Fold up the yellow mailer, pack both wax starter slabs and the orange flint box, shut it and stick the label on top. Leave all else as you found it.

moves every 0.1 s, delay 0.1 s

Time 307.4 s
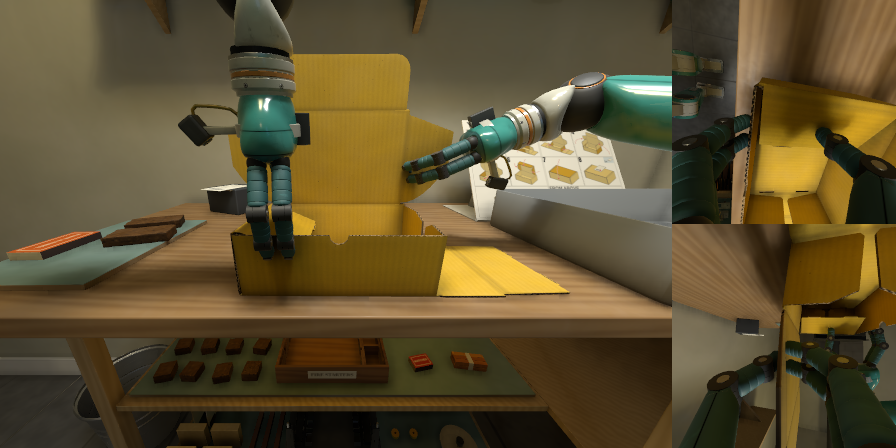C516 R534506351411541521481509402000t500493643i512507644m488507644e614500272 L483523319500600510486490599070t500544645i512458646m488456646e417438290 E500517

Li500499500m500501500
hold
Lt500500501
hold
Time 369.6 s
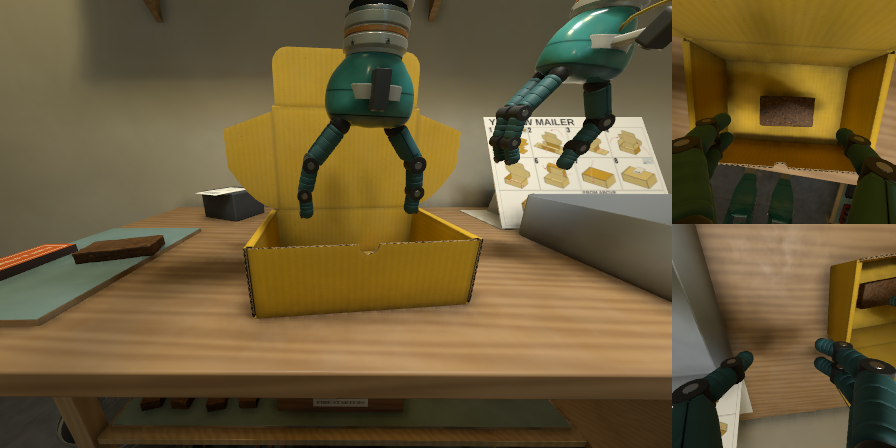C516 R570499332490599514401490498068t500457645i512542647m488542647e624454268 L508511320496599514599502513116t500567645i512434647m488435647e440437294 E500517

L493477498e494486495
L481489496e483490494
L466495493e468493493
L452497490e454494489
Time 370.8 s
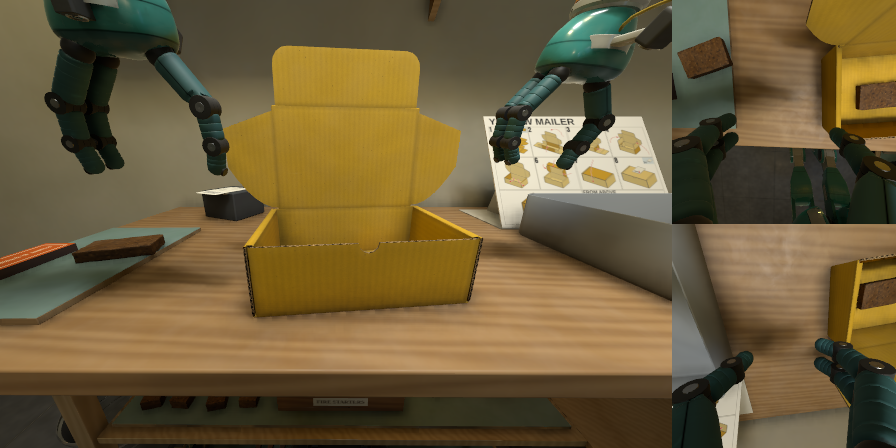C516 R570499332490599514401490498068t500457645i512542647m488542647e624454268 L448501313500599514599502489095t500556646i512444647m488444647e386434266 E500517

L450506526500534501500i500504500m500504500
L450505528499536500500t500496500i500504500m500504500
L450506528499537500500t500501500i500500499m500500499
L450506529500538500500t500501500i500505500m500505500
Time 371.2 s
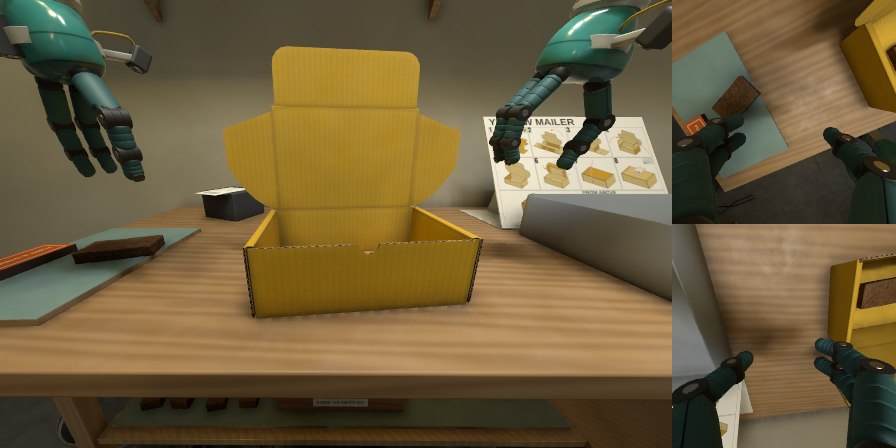C516 R570499332490599514401490498068t500457645i512542647m488542647e624454268 L429503322506599512585502447086t500552646i512449647m488450647e378439259 E500517

L451506528501536500500t500499500i500502500m500502500e496508498
L455505525501534500500t500497499i500502500m500502500e500505503
L465513520500527500500t500490500i500507500m500507500
L477528514500518501500t500498500i500501500m500501500
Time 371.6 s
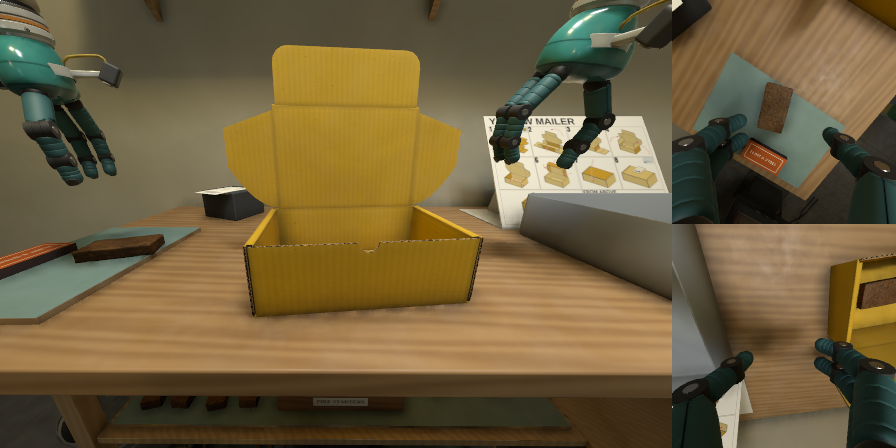C516 R570499332490599514401490498068t500457645i512542647m488542647e624454268 L409505333512599509548502412082t500551646i512452647m488452647e376442258 E500517

L487537508501510501500t500494500i500505500m500504500
L495534503t500502500i500497500m500497500
L499523501500501500500m500497500
L501510500
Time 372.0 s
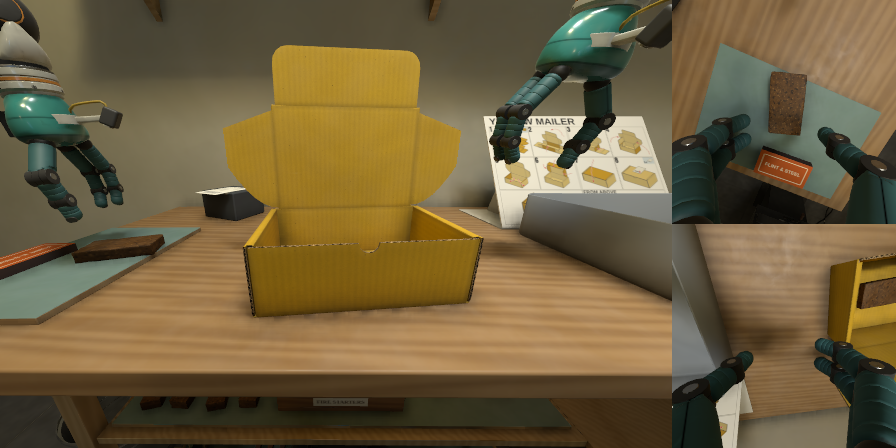C516 R570499332490599514401490498068t500457645i512542647m488542647e624454268 L404519336512599507536502407075t500547646i512454647m488455647e376448261 E500517

L500502500
L500500499
hold
L501506500500501500500
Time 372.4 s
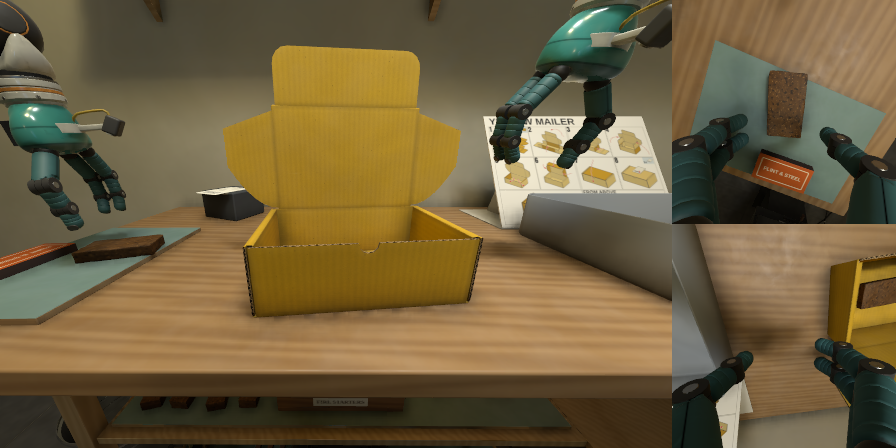C516 R570499332490599514401490498068t500457645i512542647m488542647e624454268 L404521336512599507536502407079t500549646i512452647m488453647e377448262 E500517

L501516501500504500500
L501523501500504500500
L501524501501503500500
L501523500
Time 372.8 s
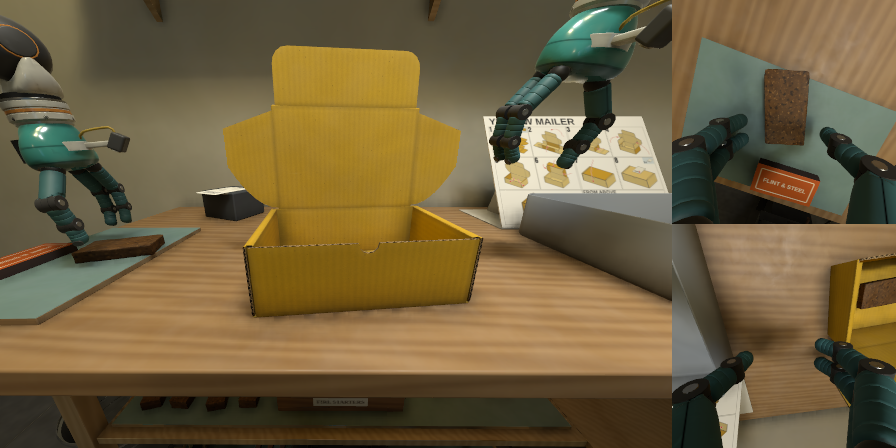C516 R570499332490599514401490498068t500457645i512542647m488542647e624454268 L404528336513599506532502405079t500549646i512452647m488453647e377451263 E500517

L500521500e502506505
L500515500500500500500e502503504
L500507500e501501502
hold
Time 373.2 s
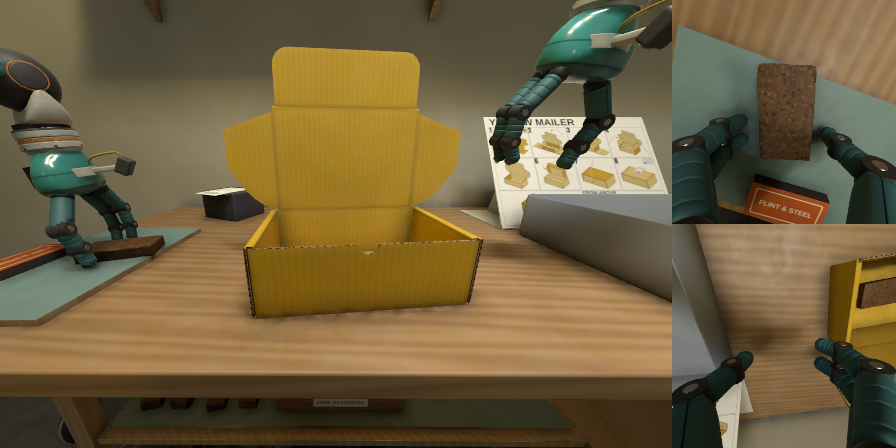C516 R570499332490599514401490498068t500457645i512542647m488542647e624454268 L404536336513599507531502405079t500549646i512452647m488452647e377453265 E500517

L500501500
Lt500491500i500508500m500508500
Lt500487500i500512500m500512500
Li500512500m500512500
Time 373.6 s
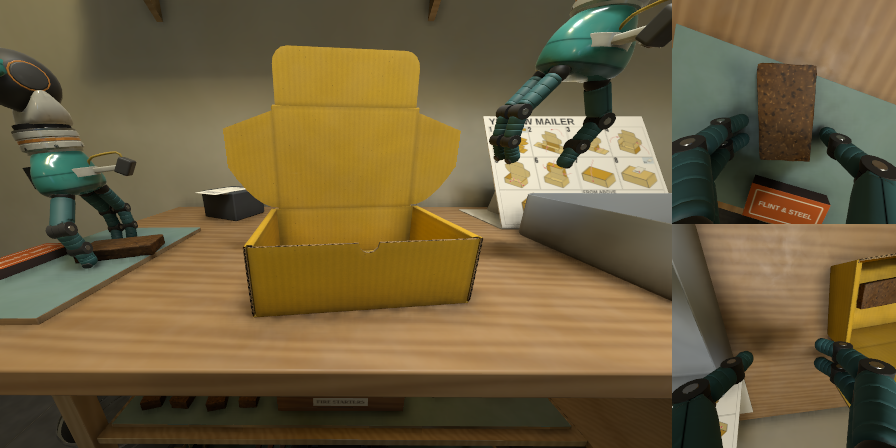C516 R570499332490599514401490498068t500457645i512542647m488542647e624454268 L404535336513599507531502405074t500546646i512456647m488455647e377453265 E500517

Lt500489500i500512500m500512500
Lt500489500i500506500m500511500
Lt500494499i500504499m500505499
Lt500489497i500508498m500506498
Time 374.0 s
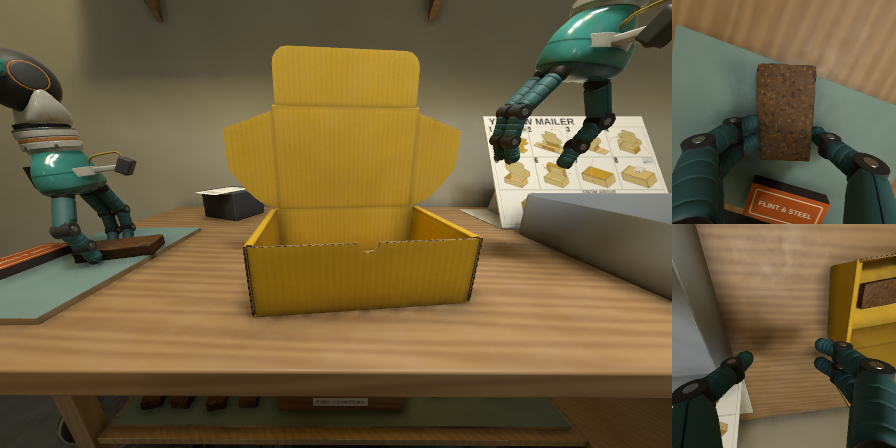C516 R570499332490599514401490498068t500457645i512542647m488542647e624454268 L404535336513599506531502405052t500536646i512466646m488467646e377453265 E500517

Lt500484496i500512497m500509498
hold
Lt500484497i500514498m500511499
hold
Lm500511498
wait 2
L500488500
L500473499
L500458500
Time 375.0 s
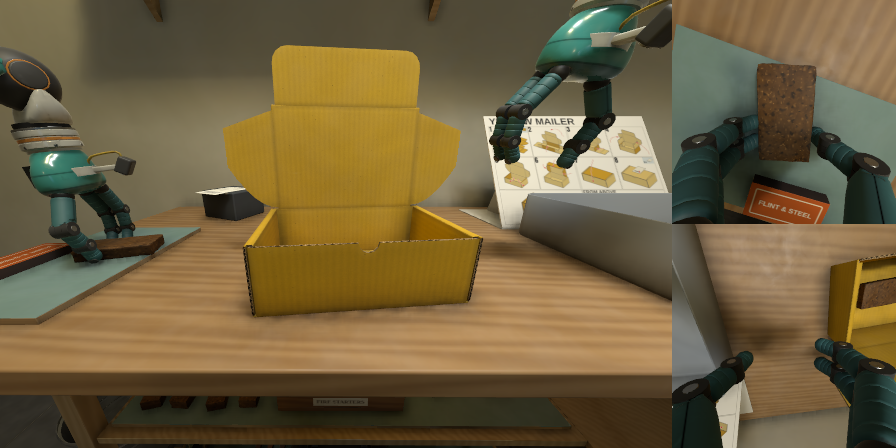C516 R570499332490599514401490498068t500457645i512542647m488542647e624454268 L404534336512599506531502405051t500535645i512467647m488467646e377453264 E500517

L501451499500499500500
L506449497500495500500
L513453492500490500500e501480492
L524466486500482500500
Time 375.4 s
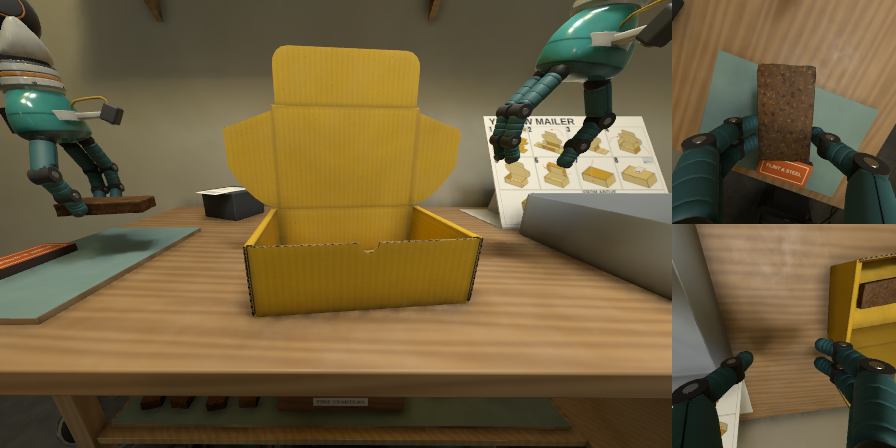C516 R570499332490599514401490498068t500457645i512542647m488542647e624454268 L405514336512599507534503406051t500535645i512467647m488467646e376447261 E500517

L533480481500475500500
L538491478499471500500
L539494478500470500500
L540495478500470500500
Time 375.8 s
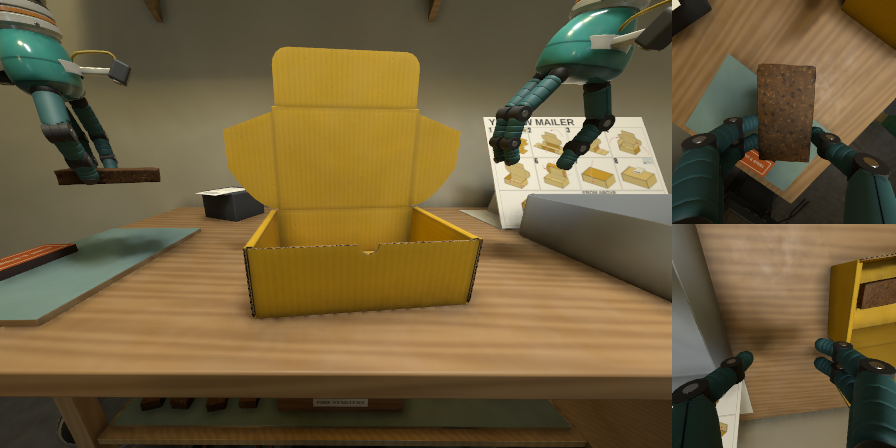C516 R570499332490599514401490498068t500457645i512542647m488542647e624454268 L421504327509599511568503426051t500535645i512467647m488467646e377440258 E500517

L540495477500470500500
L540495478500470500500
L540496478500470499500e516487514
L541496478500469499500
